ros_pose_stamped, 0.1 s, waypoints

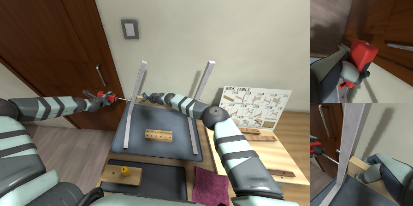R 629 162 165, -10 72 -68, 99 16 2, 10, tips 9 27 104, 18 49 105, 4 51 105, -10 52 103. L 634 368 203, 97 -23 0, -7 -30 95, 15, tips 14 -23 102, 20 -52 105, 3 -49 103, -11 -57 100. Base. Head 6 48. Camera 134 10 701, 67 6 -74, 10 -100 0
right_pose: {position: {x: 0.6291, y: 0.1623, z: 0.1649}, orientation: {x: -0.592, y: -0.701, z: -0.266, w: 0.297}}
right_gripper: {position: 0.0096}
right_thumb: {thumb_x: 0.0085, thumb_y: 0.0274, thumb_z: 0.1042}
right_index: {index_x: 0.0182, index_y: 0.0485, index_z: 0.1045}
right_middle: {middle_x: 0.0044, middle_y: 0.0506, middle_z: 0.1049}
right_ring: {ring_x: -0.0101, ring_y: 0.0517, ring_z: 0.1027}
left_pose: {position: {x: 0.6336, y: 0.3681, z: 0.2034}, orientation: {x: 0.618, y: 0.346, z: 0.518, w: 0.480}}
left_gripper: {position: 0.0147}
left_thumb: {thumb_x: 0.0137, thumb_y: -0.0228, thumb_z: 0.1017}
left_index: {index_x: 0.0199, index_y: -0.0516, index_z: 0.1047}
left_middle: {middle_x: 0.0032, middle_y: -0.0486, middle_z: 0.1027}
left_ring: {ring_x: -0.0107, ring_y: -0.0567, ring_z: 0.0998}
base: {forward: 0.0000, left: 0.0000, turn_left: 0.000}
head: {pan: 0.097, tilt: 0.835}

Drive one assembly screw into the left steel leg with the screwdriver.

right_pose: {position: {x: 0.6248, y: 0.1682, z: 0.1646}, orientation: {x: -0.585, y: -0.706, z: -0.260, w: 0.304}}
right_gripper: {position: 0.0000}
right_thumb: {thumb_x: 0.0195, thumb_y: 0.0744, thumb_z: 0.0712}
right_index: {index_x: 0.0158, index_y: 0.0217, index_z: 0.0888}
right_middle: {middle_x: 0.0042, middle_y: 0.0341, middle_z: 0.0969}
right_ring: {ring_x: -0.0091, ring_y: 0.0447, ring_z: 0.1007}
left_pose: {position: {x: 0.6340, y: 0.3617, z: 0.2022}, orientation: {x: 0.619, y: 0.339, z: 0.519, w: 0.482}}
left_gripper: {position: 0.0000}
left_thumb: {thumb_x: 0.0141, thumb_y: -0.0628, thumb_z: 0.0817}
left_index: {index_x: 0.0146, index_y: -0.0221, index_z: 0.0909}
left_middle: {middle_x: 0.0034, middle_y: -0.0453, middle_z: 0.1016}
left_ring: {ring_x: -0.0101, ring_y: -0.0497, ring_z: 0.0978}
base: {forward: 0.0006, left: 0.0001, turn_left: 0.000}
